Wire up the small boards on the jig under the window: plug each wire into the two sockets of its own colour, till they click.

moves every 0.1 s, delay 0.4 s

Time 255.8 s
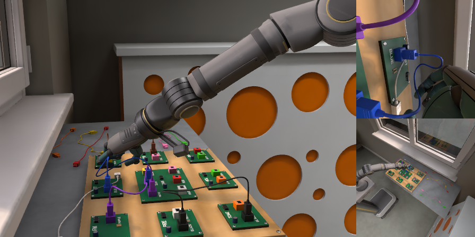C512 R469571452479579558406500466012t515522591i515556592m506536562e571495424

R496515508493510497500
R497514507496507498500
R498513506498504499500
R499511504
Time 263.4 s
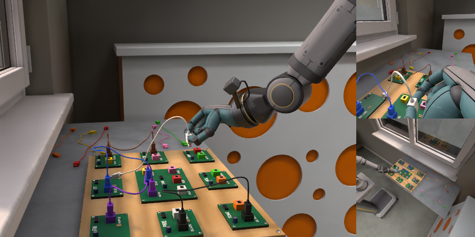C512 R504554436426566489478491597003t514527590i515548592m506537554e591468389

R500524500
R500515500
hold
R500503500
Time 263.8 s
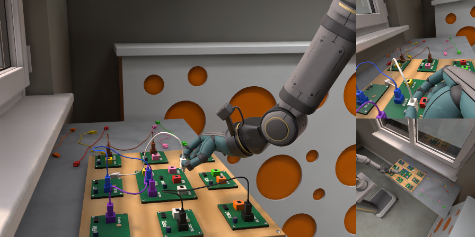C512 R502565433421560490487498599003t514527591i515548592m506537554e581474385

hold
hold
hold
hold
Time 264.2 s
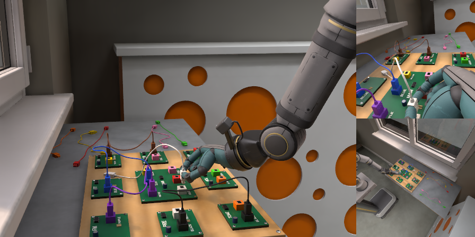C512 R502570433421560490487499599003t514527591i515548592m506537554e576478385

hold
hold
hold
hold
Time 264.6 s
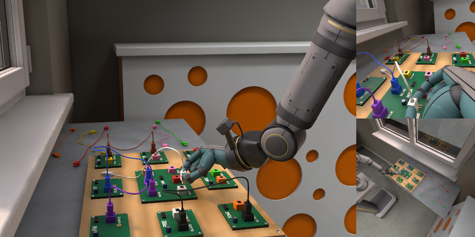C512 R502570433421560490487499599003t514527590i515548592m506537554e576478385

hold
hold
hold
R499501500501499500500
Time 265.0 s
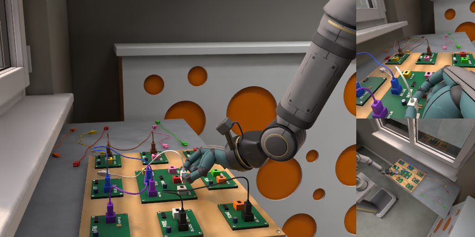C512 R502570433421560490487499599003t514527590i515548592m506537554e576478385

R498502500502498500500
R497502499503497501500
R497502499503497501500
R498502499
R499503500
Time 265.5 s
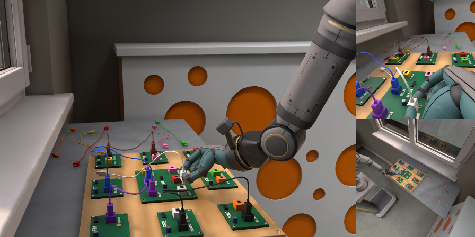C512 R502570433421560490487499599003t514527591i515548592m506537554e576478385

hold
R500504501
hold
hold
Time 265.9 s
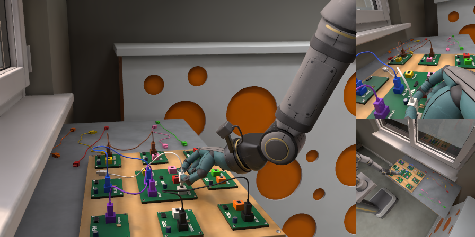C512 R501571432421560490484496599003t514527591i515548592m506537554e575479385

R499501500
hold
hold
Rt501505498i501494497
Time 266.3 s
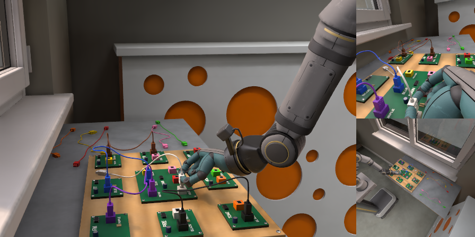C512 R501572432421560490484495599003t515527590i515548592m506537554e574480385

Rt501507497i502493496
Rt501510496i502490495
R500501500m500501499
R500502500502499500500t501510495
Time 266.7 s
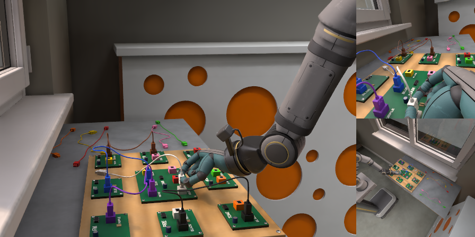C512 R501572432421560490484495599003t515527590i515548592m506537554e574480385

R500503500504497500500
R500505500506496500500t501512494i502488493
R500506500506495500500t501514493i502486491
R500507501506495500500t502516491i503485490
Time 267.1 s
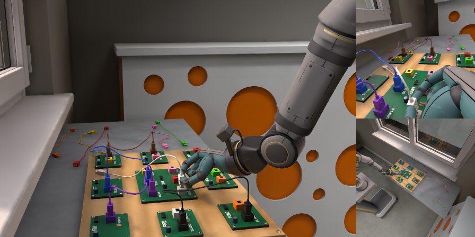C512 R501572432421560490484495599003t515527591i516548592m506537553e574480385

R499508501505496500500t501518490i503483489
R499508501t501520488i503482487
R499509501t501521487i504481486
R500508501
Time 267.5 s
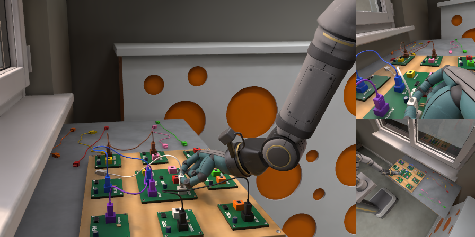C512 R501572432421560490481491598004t515527590i516548592m506538553e573481384

R500508501
R500508501
R499509501
R499510501
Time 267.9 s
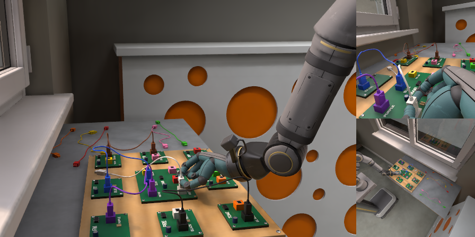C512 R501574432421560490478486597004t517527591i516548592m506538553e571483384

R499511501
hold
R499511500
hold
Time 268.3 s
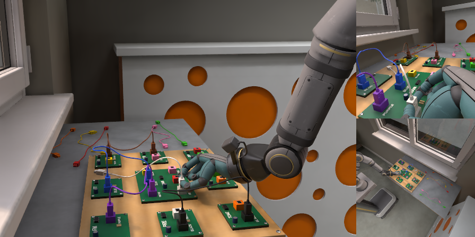C512 R501574432420559490478486596003t517527590i516548592m506538553e571484384

hold
R499504500500500499500t499516492i503485491e499503496
R500500499500500500500t499506498i501494498
R500498499t500499500i500501500
Rt500498500
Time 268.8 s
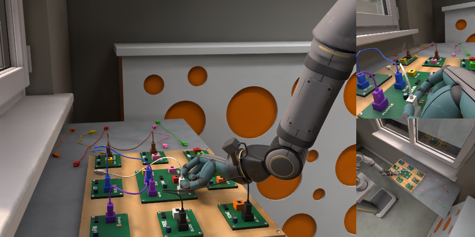C512 R502575432420559490478486596003t519527590i516548592m506538553e570484384

Rt500497500i500502500
R500499499t500497500i500502500
R503496500i500503500
R507492501t500499500
